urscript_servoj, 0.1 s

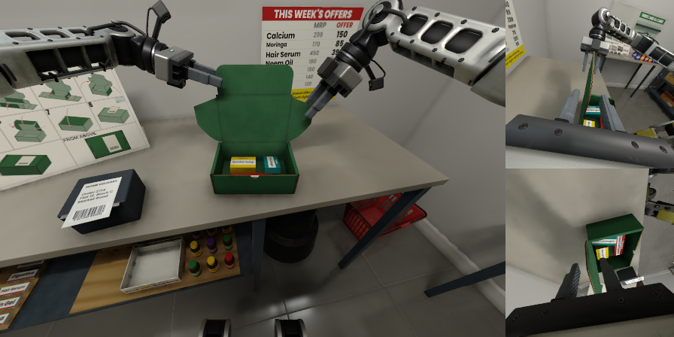R joints 102 33 -89 58 -56 87 -62, 566 -148 176, 0 53 -85, -100 -1 0, 36. L joints 108 35 -109 61 -2 68 98, 565 83 252, 0 -95 -31, -100 0 0, 36. Torso joints 303. Base. Head 0 42. Camera 124 0 363, 74 0 -67, 0 -100 0
servoj([1.7881, 0.5703, -1.5619, 1.0202, -0.9827, 1.5117, -1.0811]) # right
rq_move(171) # right
servoj([1.8921, 0.6132, -1.9102, 1.0664, -0.0376, 1.1819, 1.7026]) # left
rq_move(171) # left
set_torso([0.303])
set_base([0.000, 0.000, 0.0000])
set_head([0.0023, 0.7348])

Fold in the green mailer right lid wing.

rq_move(254) # right
servoj([1.8902, 0.6094, -1.9095, 1.0586, -0.0373, 1.1856, 1.7020]) # left
rq_move(254) # left
set_base([0.000, 0.000, -0.0001])
